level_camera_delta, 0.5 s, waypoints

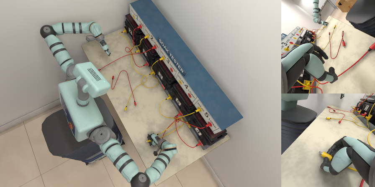R 81 1268 172, -47 88 -13, -27 0 96, 2, tips 15 27 90, 16 47 90, 6 37 61. L -219 1152 786, 17 98 -7, -57 15 81, 17, tips 14 -18 91, 14 -59 92, 6 -37 62. Base. Camera 1265, 2 93 38, 100 -2 0

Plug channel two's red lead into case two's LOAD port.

R503471499507483486498t502509497i502492496m500500494 L464522454476495552495t501498500i500503500m499500500 B500500500
